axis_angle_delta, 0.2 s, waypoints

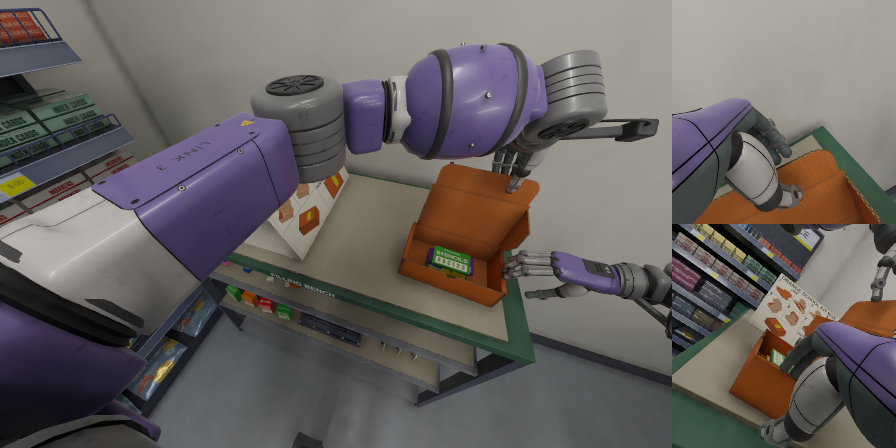R 494 -270 945, 4 53 -84, 6 84 54, 61, tips 15 9 124, 21 85 125, 4 86 125, -12 85 122. L 593 -172 1135, 12 -18 -98, -99 8 -14, 32, tips 15 -22 124, 21 -70 125, 4 -69 125, -12 -70 122. Base. Head 20 46. Camera 122 28 1392, 65 24 -72, 34 -94 0

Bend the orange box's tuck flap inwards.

right position: 0.0 0.1 -0.4; rotation: -0.76 0.65 0.01 0.5; gripper: 6.0; thumb: 0.0 0.0 0.0; index: 0.0 -0.1 0.0; middle: 0.0 -0.2 0.0; ring: 0.0 0.0 0.0
left position: 0.1 0.0 -0.8; rotation: 0.55 0.71 0.43 0.3; gripper: 2.9; thumb: 0.1 -0.5 -0.1; index: 0.0 0.2 0.0; middle: 0.0 0.2 0.0; ring: 0.0 0.1 0.0
base: 0.0 0.0 0.0
